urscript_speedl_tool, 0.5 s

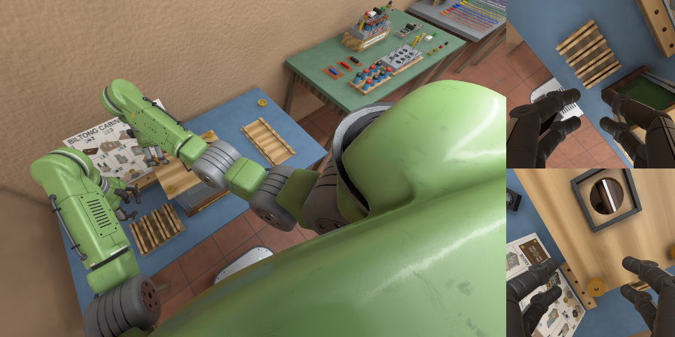R -335 615 399, 0 100 0, 19 0 -98, 72, tips 19 -44 147, 18 44 146, -18 44 147, -18 -44 147. L -390 615 192, 0 100 0, 1 0 100, 23, tips 18 19 147, 18 -19 146, -18 -19 146, -18 19 147. Base. Camera 1669, 0 88 47, 100 0 0

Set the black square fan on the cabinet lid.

speedl(in_tool([0.018, -0.004, -0.004, 0.00, 0.00, 0.97]), a=5) # right
rq_move(109) # right
set_thumb([0.000, 0.000, 0.000]) # right
set_index([0.000, 0.000, 0.000]) # right
set_middle([0.000, 0.000, 0.000]) # right
set_ring([0.000, 0.000, 0.000]) # right
speedl(in_tool([0.000, 0.000, 0.000, 0.00, 0.00, 0.00]), a=5) # left
rq_move(210) # left
set_thumb([0.000, 0.000, 0.000]) # left
set_index([0.000, 0.000, 0.000]) # left
set_middle([0.000, 0.000, 0.000]) # left
set_ring([0.000, 0.000, 0.000]) # left
set_base([0.000, 0.000, 0.000])
